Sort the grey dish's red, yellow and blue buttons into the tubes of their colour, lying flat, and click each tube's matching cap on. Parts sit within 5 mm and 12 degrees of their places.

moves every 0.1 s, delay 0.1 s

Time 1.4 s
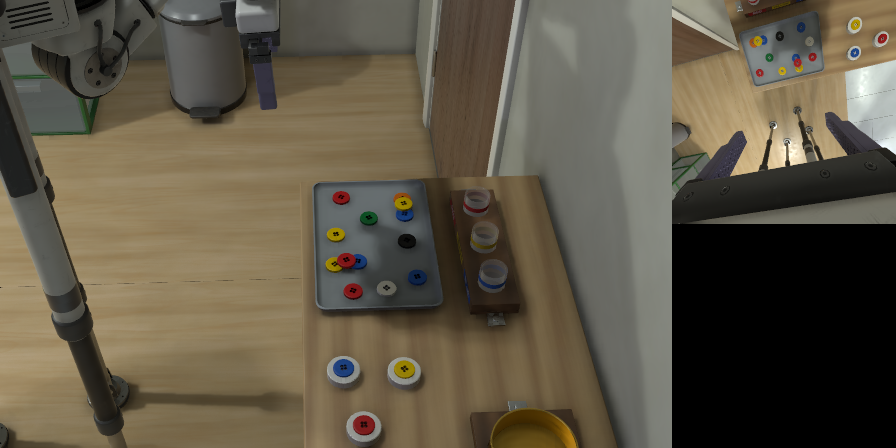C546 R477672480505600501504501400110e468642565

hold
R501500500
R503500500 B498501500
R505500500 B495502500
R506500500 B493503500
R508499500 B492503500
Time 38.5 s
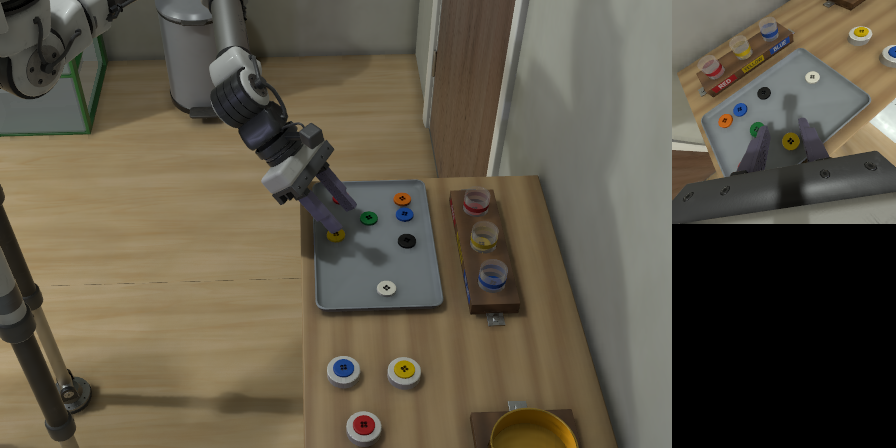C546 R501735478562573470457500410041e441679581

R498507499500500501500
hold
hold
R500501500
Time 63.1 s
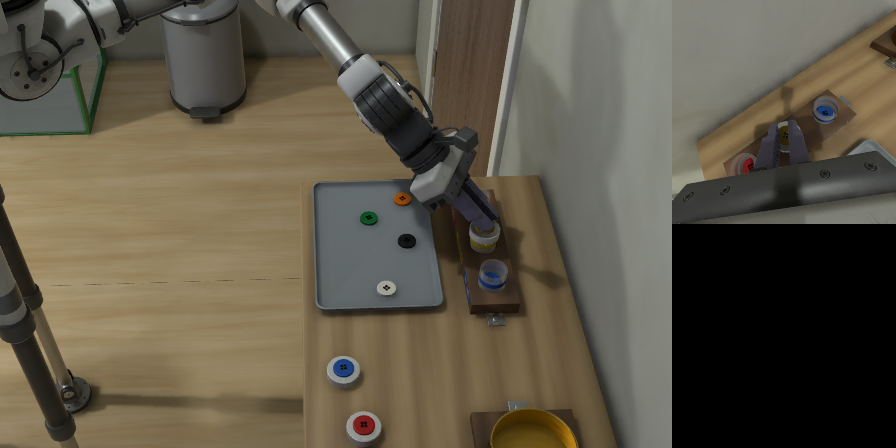C546 R555729471566570472461500408013e462674558

R500514500
R500517501
R500518501
R500518501
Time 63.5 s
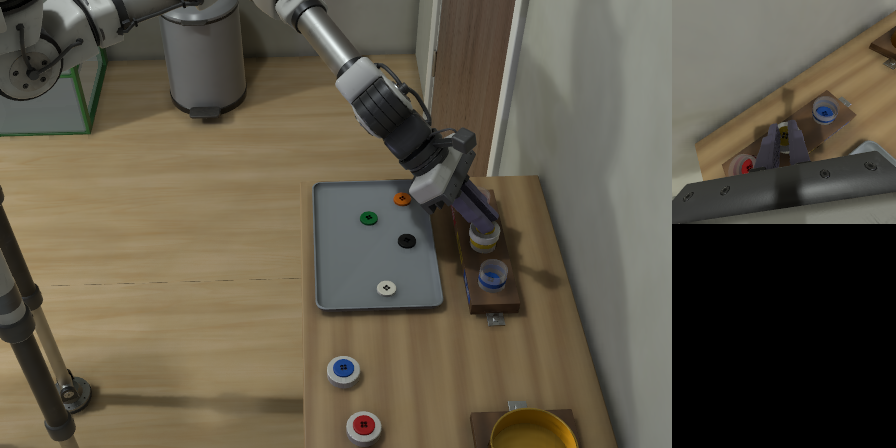C546 R555730470568568472461500408013e462675558

hold
R500516501
R500510501
R501504501
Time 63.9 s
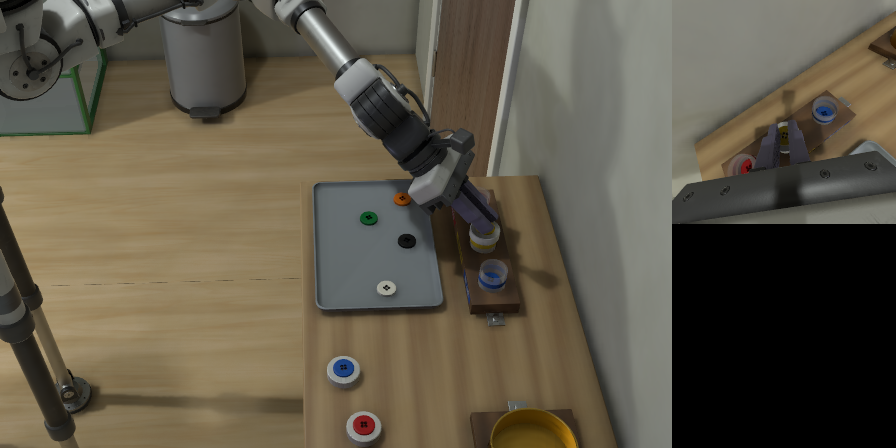C546 R554730470568567472461500408013e462676558

R501503501
hold
hold
R500499500
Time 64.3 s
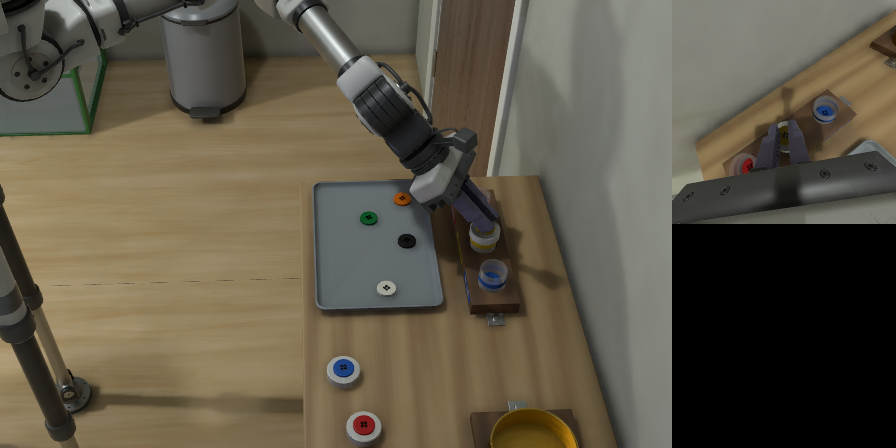C546 R554730471567569472461500408013e462675558

R499493499500500501540
R494485493500500500540
R486481486500500500540
R477482475500501500540e502484492
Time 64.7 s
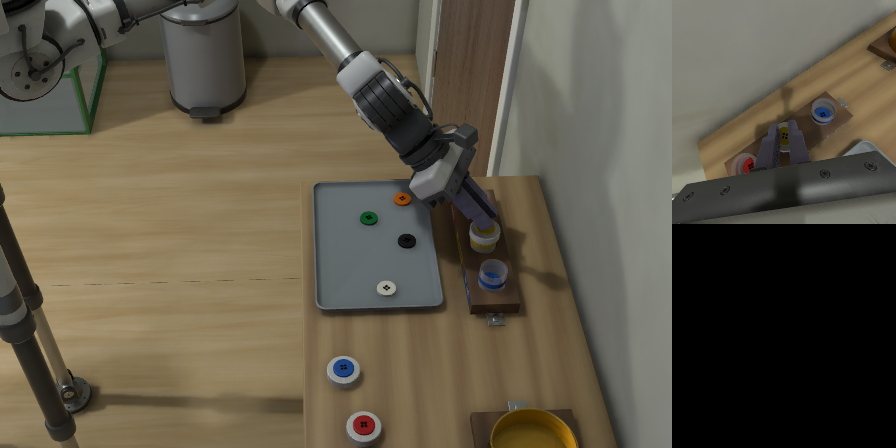C546 R553727470566570472462500408013e462673558

R469486467500501500540
R465489462500502500536
R464493461
R463497461500502500500
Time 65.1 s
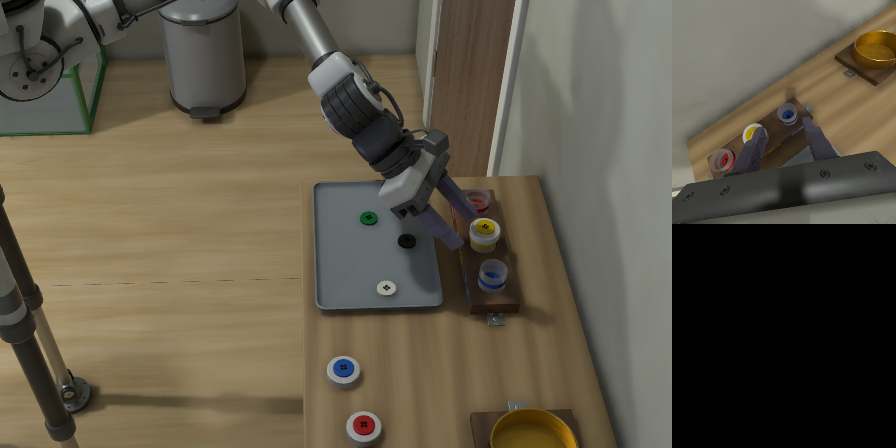C546 R541720457566569471460500408053e463667554

R463499461e509495479
R464502462500502500500e510496475
R464505462e511500473
R463508462e511502472
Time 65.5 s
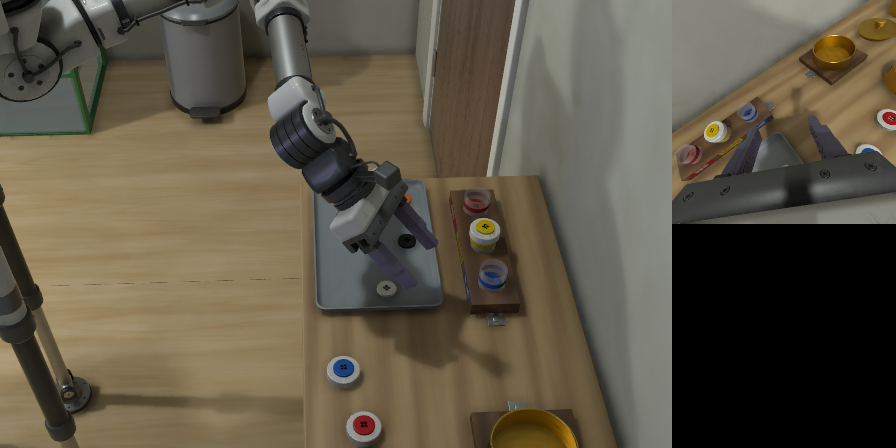C546 R527719442566569470458500409066e467666545

R464511462500502500500e511505468
R466517463500502500500e511510467
R468522467500502501500e509511467
R476524475
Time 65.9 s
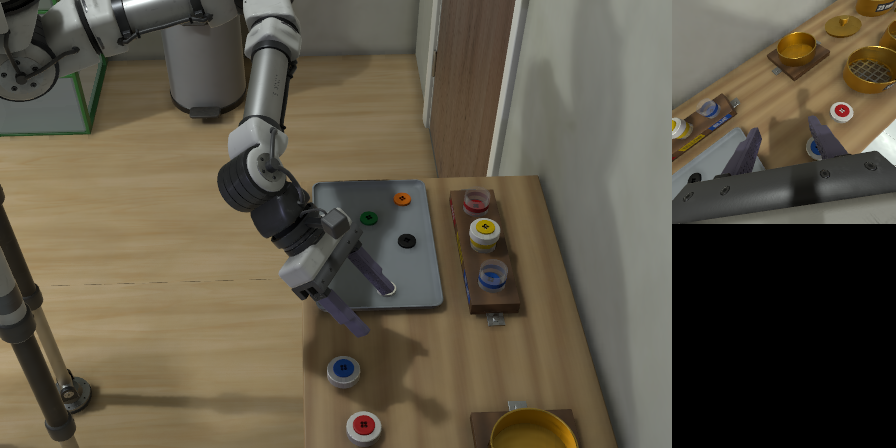C546 R512723425565569469456500410066e472668531

R485523485500501500500
R493518493
R497513497
R500507499
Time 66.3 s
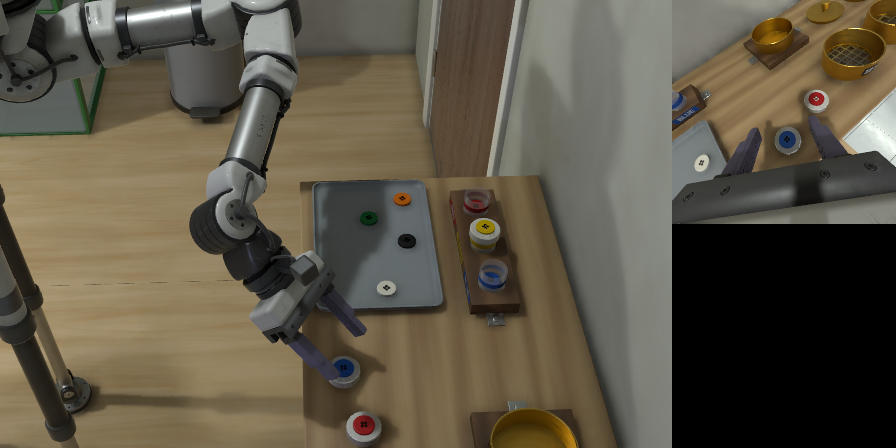C546 R503734416564570468455500411066e475674522

R500503500
hold
R500501500
hold
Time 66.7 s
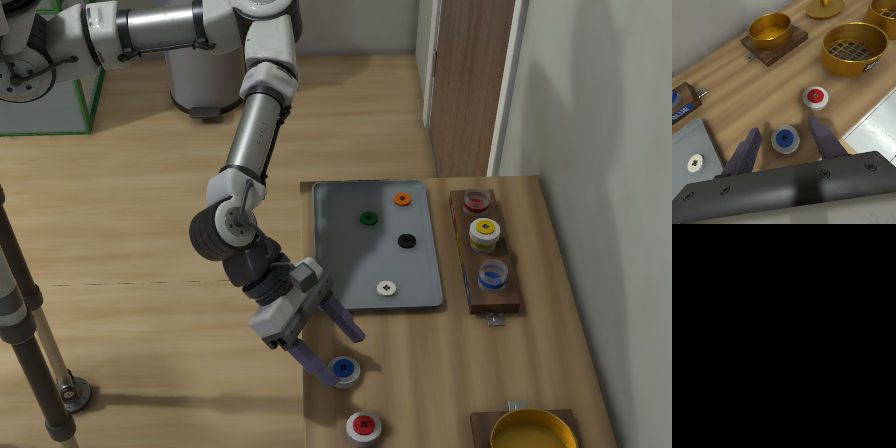C546 R503736415564570467455500411066e475675522

hold
R500508502
R501515504
R501516503
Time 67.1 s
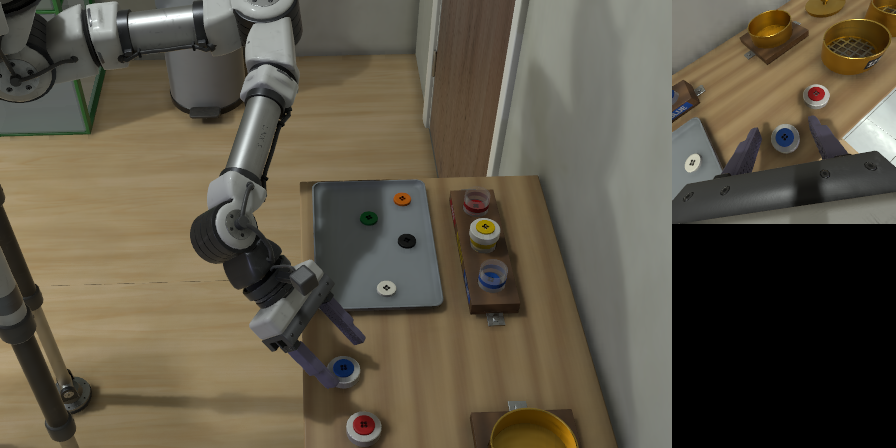C546 R503738416564570468454500411066e475676522

R500512501500500500464
R500508500
hold
R500501500
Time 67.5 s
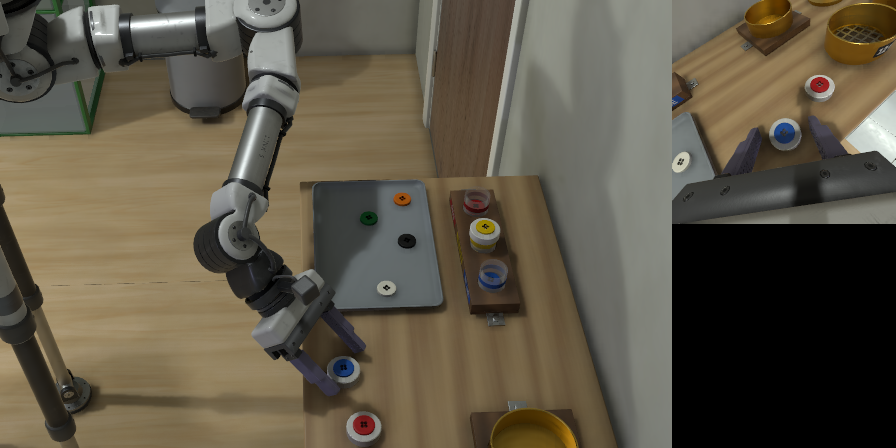C546 R503743416564570468454500411060e475679522

hold
hold
hold
R502491502
R505481505e498485507
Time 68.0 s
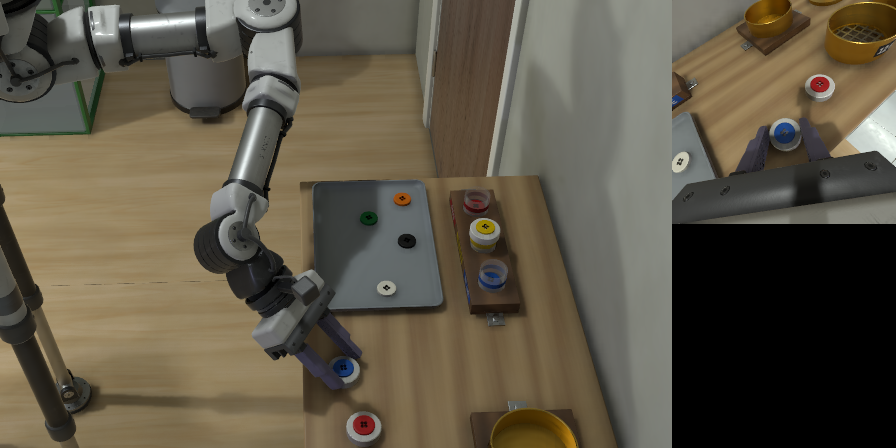C546 R503743416564570468454500411043e475679522

R515473512e496480515
R525470520500499500500e494481522
R533474527500498500500e492483528
R536479529e491486528
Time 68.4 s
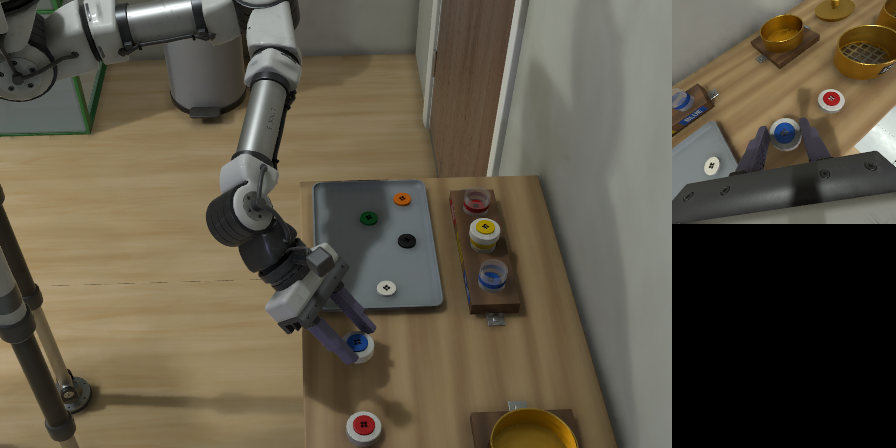C546 R507734420564570468455500411043e474672529

R538485530500499500500e491491527
R538488531500498500500e492495523
R539492532e492498522
R540495532500498499500e493500519
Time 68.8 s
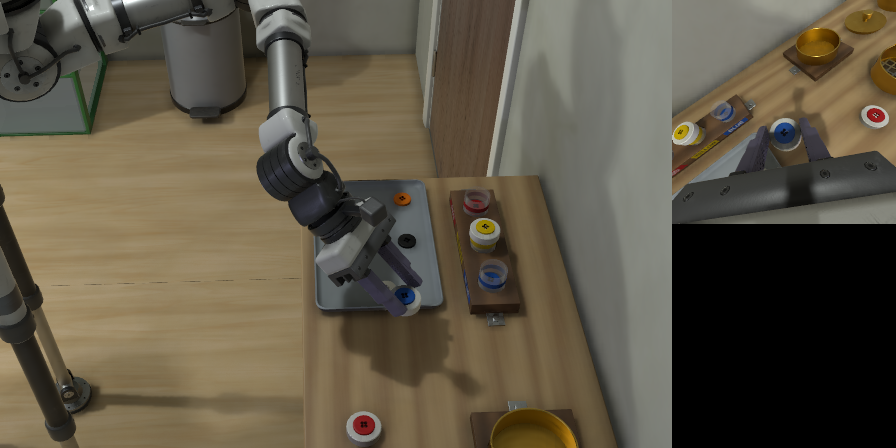C546 R525725435565570469457500410043e470668540

R540499533e494502516
R538502532500499500500e495502513
R531504526500499500500
R523506519
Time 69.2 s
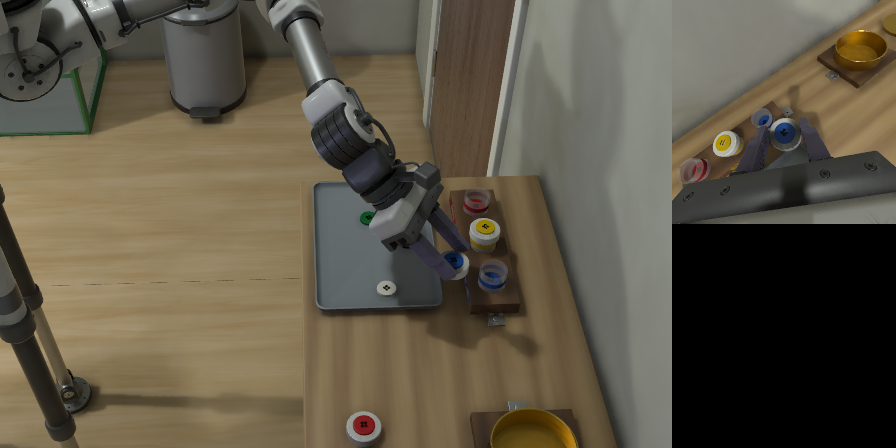C546 R542724449565570471459500409043e467668547

R514508512
R508507506
R503505502
hold
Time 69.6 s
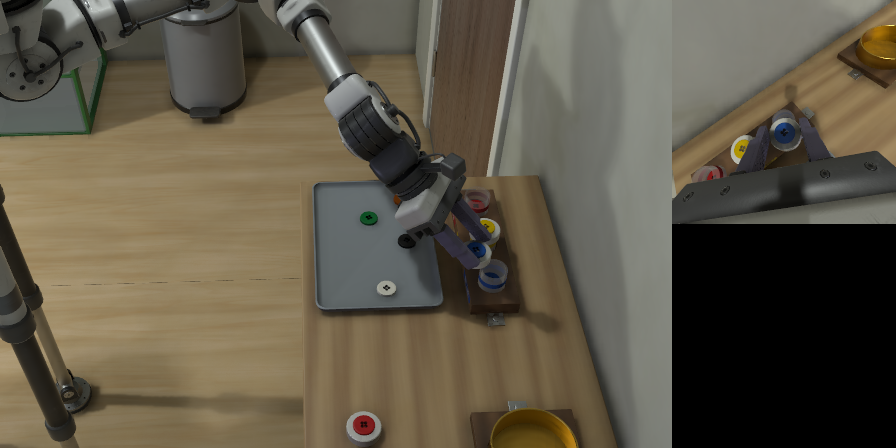C546 R549727455566569471459500409043e466671549

hold
hold
hold
R504501498
R509501496
